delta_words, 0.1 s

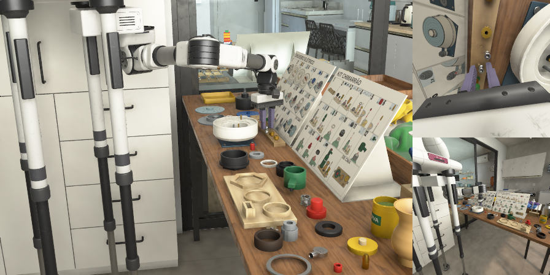R 207 493 1728, 1 100 0, -89 1 -46, 22. Base. Camera 527, -1 29 96, 100 3 0

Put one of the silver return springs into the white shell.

R right 0 close 14 B500500500
